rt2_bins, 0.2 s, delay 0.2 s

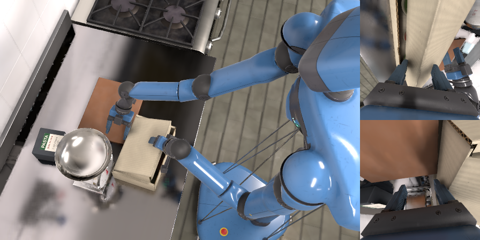R 676 -99 947, 19 50 -84, -98 20 -10, 70. L 484 -46 1015, 40 -37 -84, 86 -17 49, 62. Base. Camera 401 517 2469, 1 -43 -90, -99 -12 5

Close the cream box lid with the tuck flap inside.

0 128 128 128 128 128 128 65 116 131 122 131 137 128 11 128 128 128
